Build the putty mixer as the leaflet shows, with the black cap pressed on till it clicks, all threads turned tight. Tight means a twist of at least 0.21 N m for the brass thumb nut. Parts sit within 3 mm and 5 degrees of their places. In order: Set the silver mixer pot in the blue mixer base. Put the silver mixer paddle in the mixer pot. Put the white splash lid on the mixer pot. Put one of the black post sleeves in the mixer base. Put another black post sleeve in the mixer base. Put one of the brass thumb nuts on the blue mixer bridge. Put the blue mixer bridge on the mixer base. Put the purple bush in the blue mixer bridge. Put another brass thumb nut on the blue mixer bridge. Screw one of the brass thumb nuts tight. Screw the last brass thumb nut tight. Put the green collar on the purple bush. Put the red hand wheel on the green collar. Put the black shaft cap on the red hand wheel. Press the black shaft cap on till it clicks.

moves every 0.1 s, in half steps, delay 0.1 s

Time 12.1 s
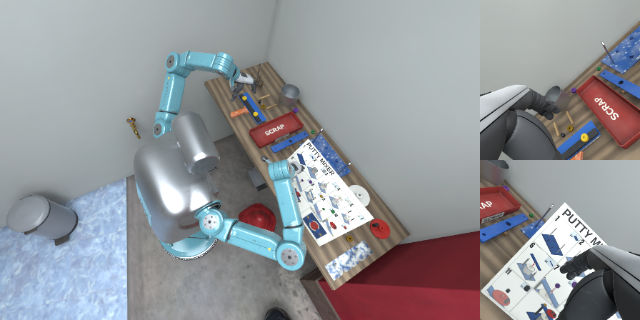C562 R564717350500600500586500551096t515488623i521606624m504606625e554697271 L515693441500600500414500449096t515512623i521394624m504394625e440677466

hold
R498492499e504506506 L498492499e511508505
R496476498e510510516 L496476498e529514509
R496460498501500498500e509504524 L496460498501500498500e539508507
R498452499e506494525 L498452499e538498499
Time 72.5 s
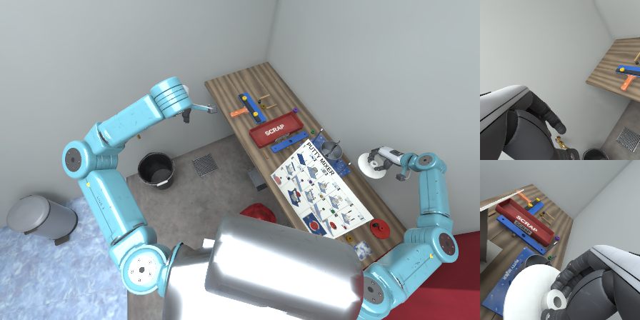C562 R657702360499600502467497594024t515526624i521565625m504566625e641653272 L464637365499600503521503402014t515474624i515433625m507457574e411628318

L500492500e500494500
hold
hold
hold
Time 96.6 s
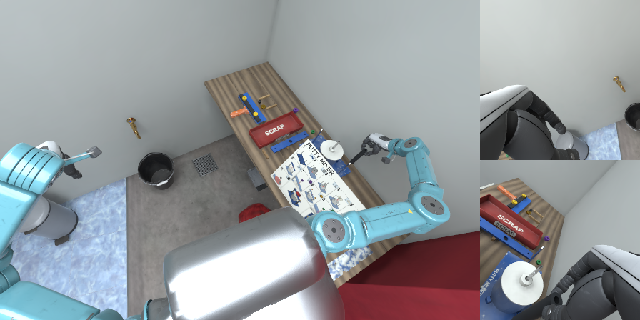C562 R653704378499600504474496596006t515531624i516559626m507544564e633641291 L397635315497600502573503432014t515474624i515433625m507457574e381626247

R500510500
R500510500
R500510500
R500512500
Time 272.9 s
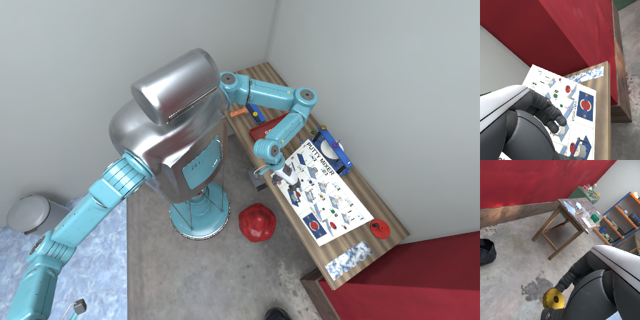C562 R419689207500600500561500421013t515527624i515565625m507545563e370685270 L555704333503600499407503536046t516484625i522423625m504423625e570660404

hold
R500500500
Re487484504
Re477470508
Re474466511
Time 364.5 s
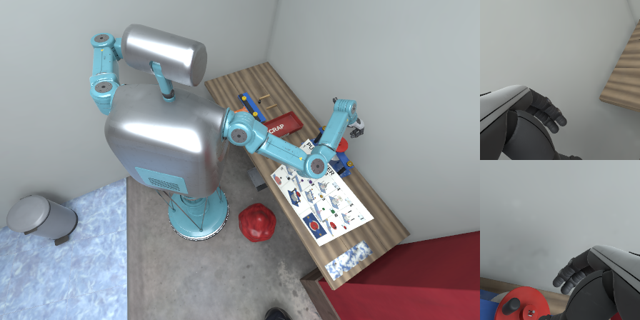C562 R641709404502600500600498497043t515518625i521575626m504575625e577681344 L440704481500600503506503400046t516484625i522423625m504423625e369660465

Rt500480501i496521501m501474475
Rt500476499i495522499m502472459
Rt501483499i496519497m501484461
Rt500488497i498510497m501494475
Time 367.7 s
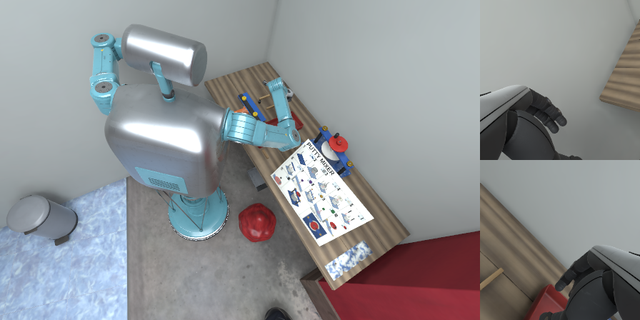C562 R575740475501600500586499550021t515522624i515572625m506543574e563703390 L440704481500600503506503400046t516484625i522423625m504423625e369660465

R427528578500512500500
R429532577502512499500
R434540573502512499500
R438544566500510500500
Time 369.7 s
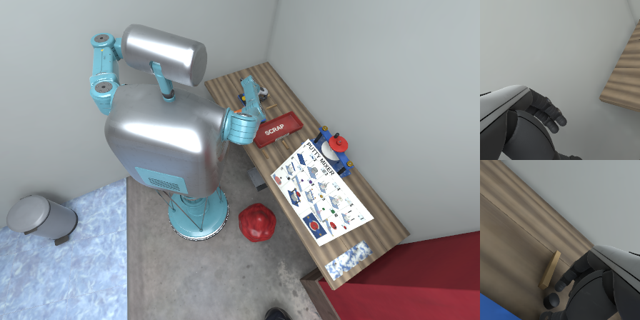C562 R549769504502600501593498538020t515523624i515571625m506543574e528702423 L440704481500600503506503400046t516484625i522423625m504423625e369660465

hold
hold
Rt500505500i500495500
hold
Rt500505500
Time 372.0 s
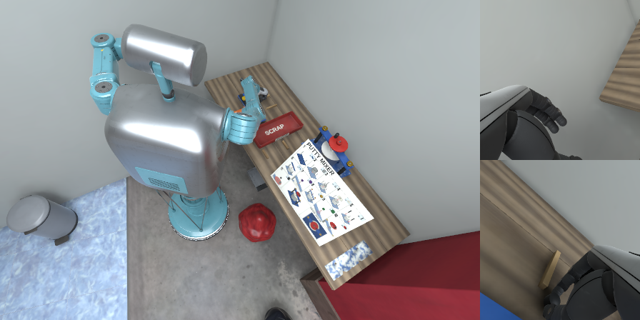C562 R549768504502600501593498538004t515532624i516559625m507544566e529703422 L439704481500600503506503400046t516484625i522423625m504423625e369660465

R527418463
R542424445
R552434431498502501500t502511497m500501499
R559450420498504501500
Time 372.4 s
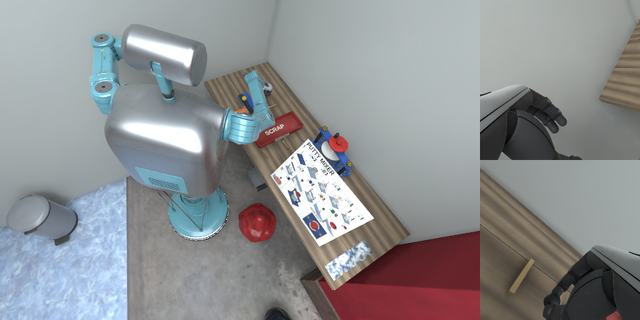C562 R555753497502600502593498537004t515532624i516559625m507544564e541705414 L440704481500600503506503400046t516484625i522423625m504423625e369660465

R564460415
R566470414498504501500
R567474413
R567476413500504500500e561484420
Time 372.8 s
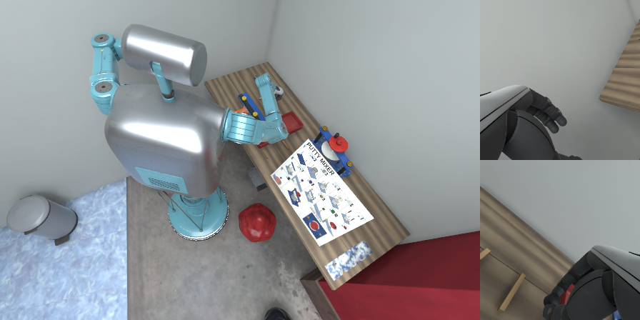C562 R567744480502600501594498535004t515533624i516559625m507545563e554707398 L440704481500600503506503400046t516484625i522423625m504423625e369660465

R570474415500506500500
R571470416498506501500
R569466419498506501500
R571462423500508500500
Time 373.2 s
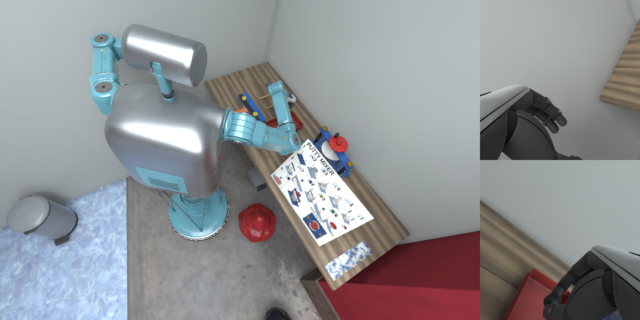C562 R581739462502600501595498532004t515533624i516559625m507545563e566703381 L440704481500600503506503400046t516484625i522423625m504423625e369660465

R571460425500510500500
R574458426498510501500
R575454430498510501500
R574450432499510498500e528438442
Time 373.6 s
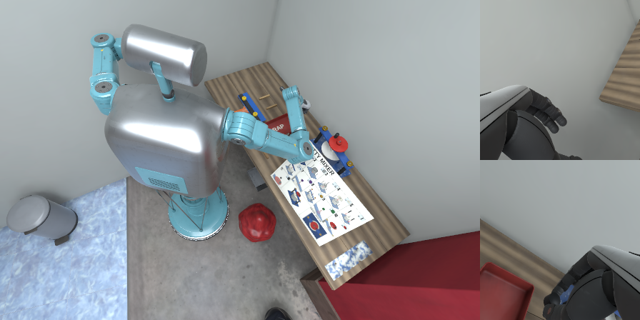C562 R596730446502600501597498526004t515533624i516559625m507545563e574694366 L440704481500600503506503400046t516484625i522423625m504423625e369660465

R573448435499512498500
R573448435500512500500
R575448434498512501500
R576450433500512500500
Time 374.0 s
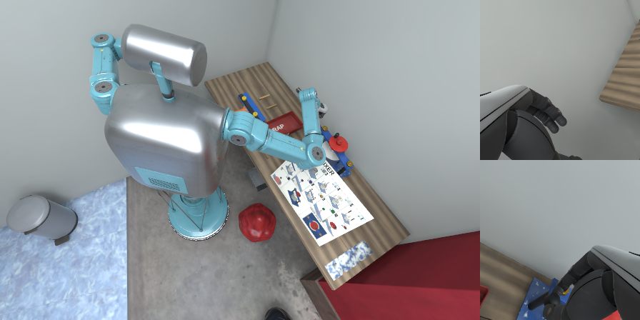C562 R611720432502600501598498518004t515533624i516559625m507545563e579683355 L440704481500600503506503400046t516484625i522423625m504423625e369660465

R576454433500514500500
R577462429499514498500
R576474427497512499500
R569502425497512499500
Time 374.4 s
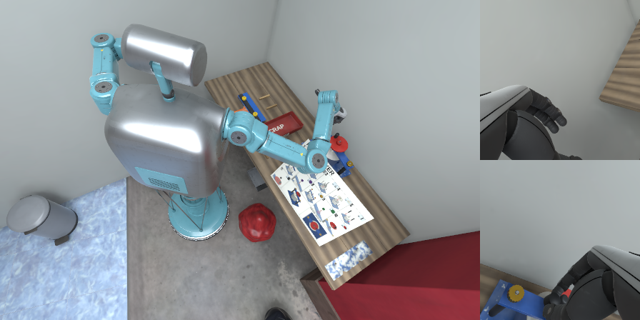C562 R627710419502600501600498510004t515533624i516559625m507545563e578682349 L440704481500600503506503400046t516484625i522423625m504423625e369660465

R561528430500510500500
R542542450
R524544471499502498500
R509530489
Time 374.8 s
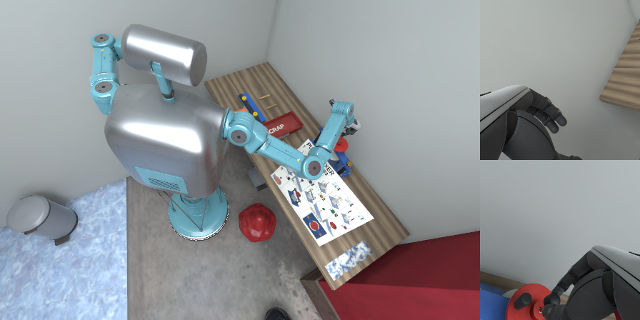C562 R640714405501600501600499503004t515533624i516559625m507545563e575686345 L440704481500600503506503400046t516484625i522423625m504423625e369660465

hold
hold
hold
R500502500
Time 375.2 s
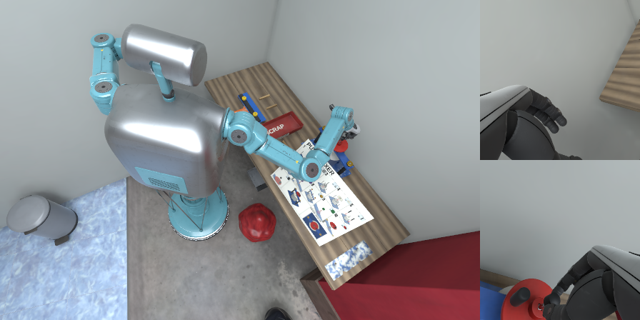C562 R641718403502600500600498503004t515533624i516559625m507545563e574688344 L440704481500600503506503400046t516484625i522423625m504423625e369660465

R500506500
R500510500
R500510500
R502510499
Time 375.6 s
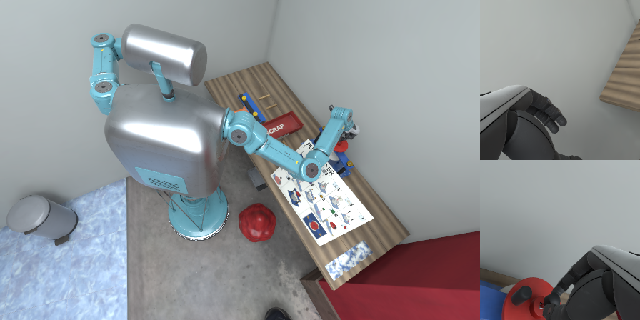C562 R641719403502600500600498503004t515533624i516559625m507545563e573688344 L440704481500600503506503400046t516484625i522423625m504423625e369660465

R502510499
R500510500
R500510500
R500512500e501498497
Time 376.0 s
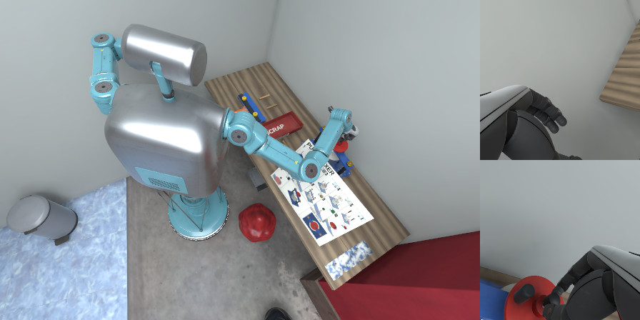C562 R641721403502600500600498503004t515533624i516559625m507545563e573689344 L440704481500600503506503400046t516484625i522423625m504423625e369660465

R500512500
R500510500
R500510500
R500508500
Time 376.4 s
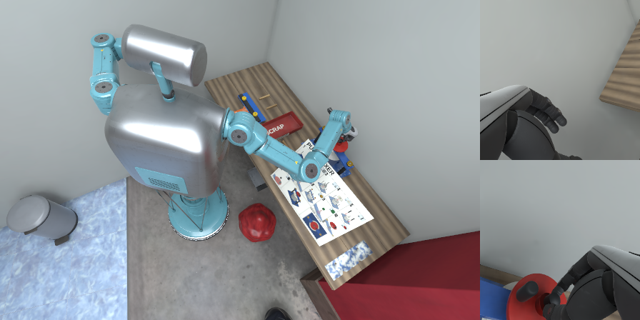C562 R641723403502600500600498503004t515533624i516559625m507545563e573689344 L440704481500600503506503400046t516484625i522423625m504423625e369660465

hold
R500500500
hold
hold
hold
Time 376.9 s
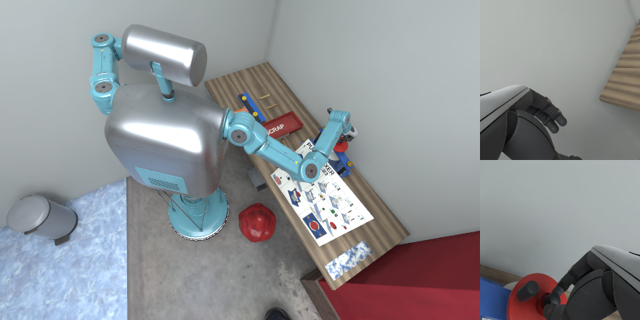C562 R641723403502600500600498503004t515533624i516560625m507545563e573689344 L439704481500600503506503400046t516484625i522423625m504423625e369660465

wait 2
Rt502507498i501494498
Rt500502500i500499500
Rt500499500i500501500
Rt500498500i500501500
Rt500498500i500502500
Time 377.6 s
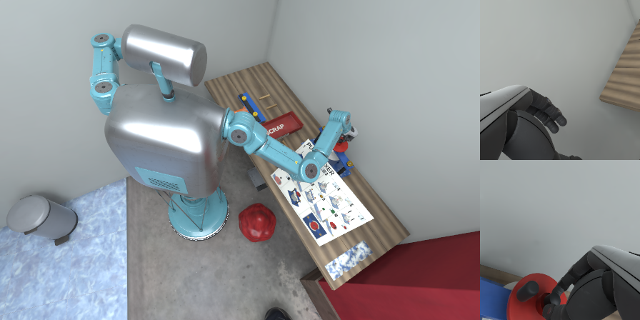C562 R641723403502600500600498503006t515532624i516561625m507545563e573689344 L439704481500600503506503400046t516484625i522423625m504423625e369660465

Rt500497500i500502500
Rt500495500i500505500m500500502
Rm500500504
Ri499504500m500500506
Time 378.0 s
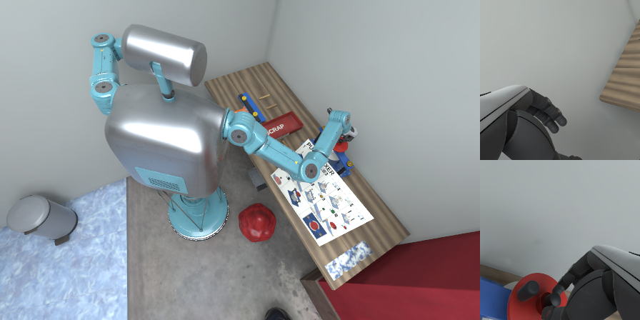C562 R641724403502600500600498503011t515529624i516564625m507545563e573689344 L440704481500600503506503400046t516484625i522423625m504423625e369660465

Rm500500506
hold
Ri500501500
Rm499500502
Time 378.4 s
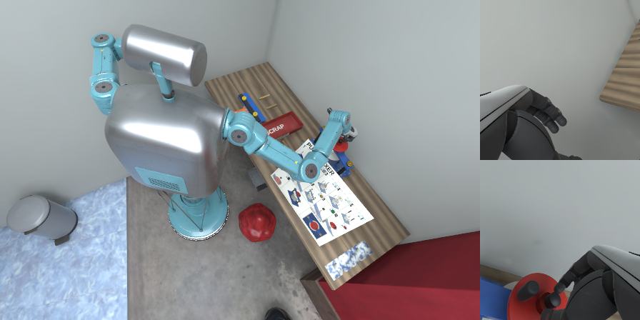C562 R641724403502600500600498503015t515526624i515568625m507544570e573689344 L440704481500600503506503400046t516484625i522423625m504423625e369660465

hold
R500494500m500500502
R500474500m500500502
R500454500
R500440500
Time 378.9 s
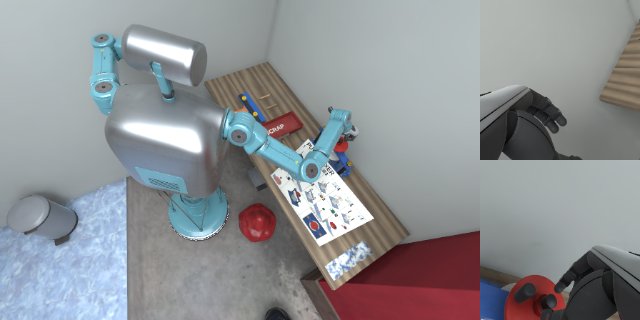C562 R641720403502600500600498503016t515526624i515569625m506544573e573689344 L440704481500600503506503400046t516484625i522423625m504423625e369660465

R498444501m500499501
R498468501
R500490500
hold
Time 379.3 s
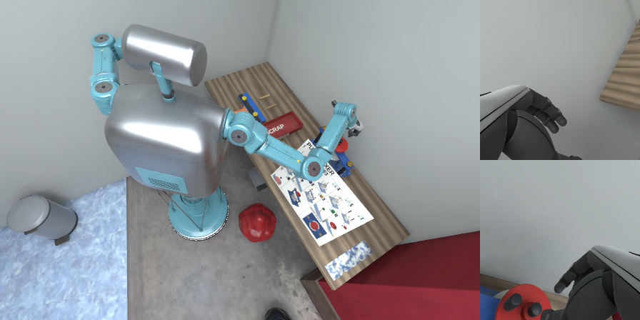C562 R641711403502600500600498503015t515526624i515569625m506543574e575686345 L439704481500600503506503400046t516484625i522423625m504423625e369660465

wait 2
Rt508503501i500504501m500500502
Rt533519495i499528499m499504521
Rt549538482i505555488m497539549
Rt543554465i506561477m496592538
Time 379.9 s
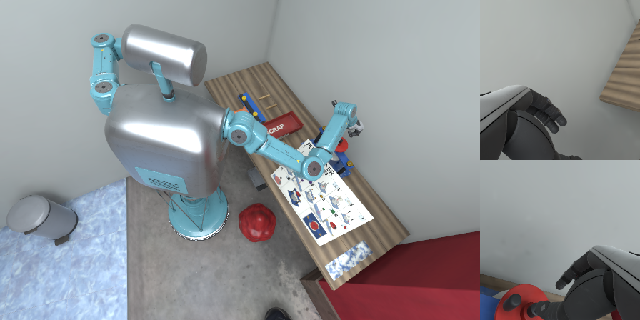C562 R641711403502600500600498503015t535534624i515584626m506544586e575685345 L440704481500600503506503400046t516484625i522423625m504423625e369660465

Rt515560456i510544476m499601509
Rt490547463i508523482
Rt489524480i506510491m502526484
Rt492507496i500498502m501502497
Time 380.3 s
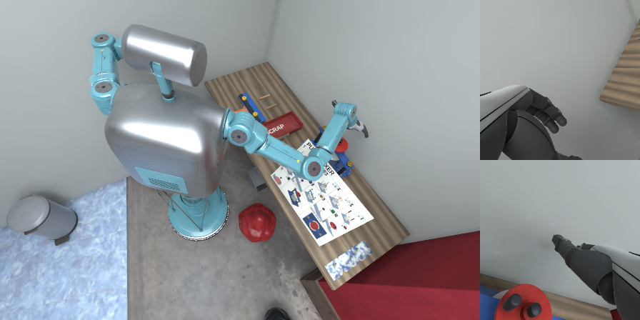C562 R641711403502600500600498503028t562599577i525639601m504646610e575685345 L440704481500600503506503400046t516484625i522423625m504423625e369660465

Rt498491507i493472521m500474513
Rt492476513i490438529m500423510
Rt481462511i494417519m501404474
Rt469454500i498434505m502428454
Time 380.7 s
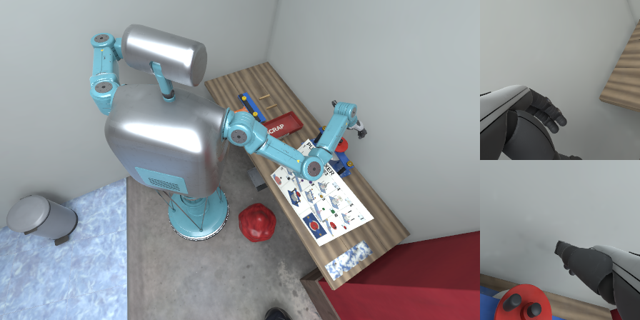C562 R641711403502600500600498503000t553588585i517601625m504595624e575685345 L440704481500600503506503400046t516484625i522423625m504423625e369660465

Rt472464494i500465497m502469457
Rt482477496i500491498m501494482
Rm500499494
Rt497497498
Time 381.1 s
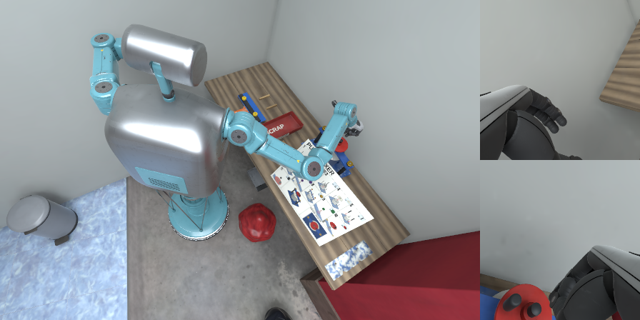C562 R641711403502600500600498503000t524547582i517552626m506544576e575685345 L440704481500600503506503400046t516484625i522423625m504423625e369660465

R500502500502502493500t498498498i501495499
R497506499505502484500
R495510498508500474500i500496499
R494512496509500471500
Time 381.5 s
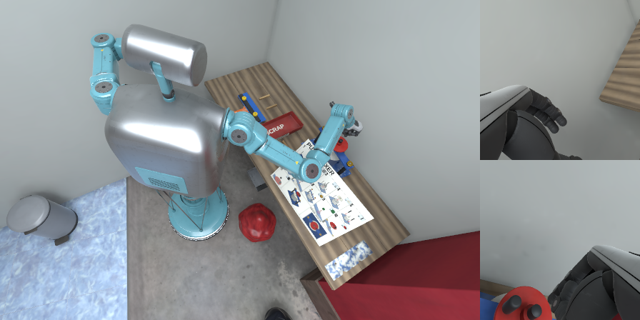C562 R641712403510600502600490502000t521544581i518547624m506544575e574687344 L440704481500600503506503400046t516484625i522423625m504423625e369660465

R494516496509502471500
R495520498509502471500
R496524499507500478500e472526480
R496526499504500488500e482514485
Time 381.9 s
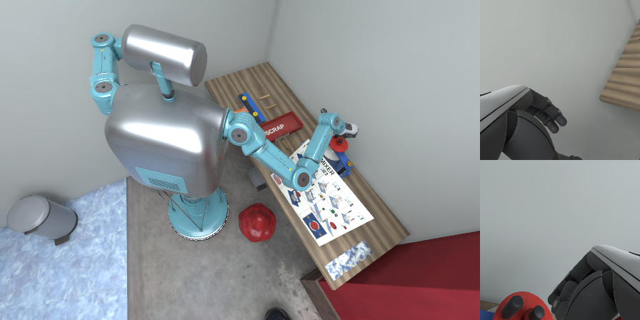C562 R641715403530595509595470500000t521544581i517548625m506544575e567696338 L440704481500600503506503400046t516484625i522423625m504423625e369660465

R497518499e492508494
R500510500
hold
hold
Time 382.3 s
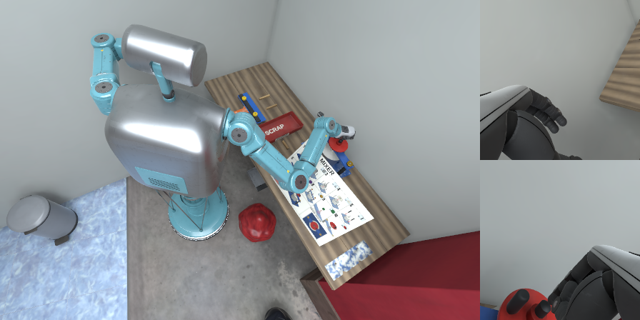C562 R640719403533594510594467500000t521544581i517548625m506544575e564698336 L440704481500600503506503400046t516484625i522423625m504423625e369660465

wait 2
R500506500
R500512500
R500516500
R500514500
